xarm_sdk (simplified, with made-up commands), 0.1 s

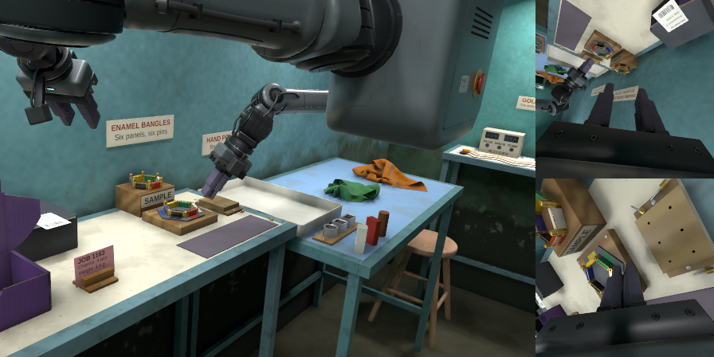R 488 -83 63, 34 38 -86, -35 -79 -50, 7. L 449 304 290, 37 -63 -68, 86 50 0, 34. Base. Camera -237 770 436, 52 -81 -28, -82 -56 9
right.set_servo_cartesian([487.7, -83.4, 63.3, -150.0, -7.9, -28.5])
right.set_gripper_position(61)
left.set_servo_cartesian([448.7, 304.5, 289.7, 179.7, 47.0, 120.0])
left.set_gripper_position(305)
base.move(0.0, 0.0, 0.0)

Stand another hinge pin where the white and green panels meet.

right.set_servo_cartesian([490.9, -78.6, 70.8, -145.0, 4.6, -36.7])
right.set_gripper_position(0)
left.set_servo_cartesian([448.7, 304.4, 289.7, 179.7, 47.0, 120.0])
base.move(-0.1, 0.1, 0.0)
